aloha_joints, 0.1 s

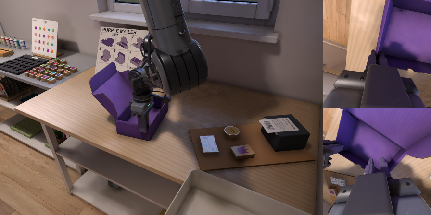R joints 9 45 -108 112 25 -53 57, 59 -108 110, 15 22 -96, 40 -90 -15, 20. L joints -20 20 -70 94 40 -67 16, 61 61 59, 2 7 -100, -31 -95 -7, 13. Torso joints 757. Base. Camera -44 768 619, 4 -83 -55, -100 -3 -3
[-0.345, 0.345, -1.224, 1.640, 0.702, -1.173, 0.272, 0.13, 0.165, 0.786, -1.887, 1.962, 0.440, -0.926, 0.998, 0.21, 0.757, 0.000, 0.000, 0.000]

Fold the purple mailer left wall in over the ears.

[-0.343, 0.338, -1.222, 1.619, 0.698, -1.166, 0.275, 0.09, 0.270, 0.773, -1.947, 1.945, 0.353, -0.795, 0.872, 0.15, 0.756, 0.000, 0.000, 0.000]
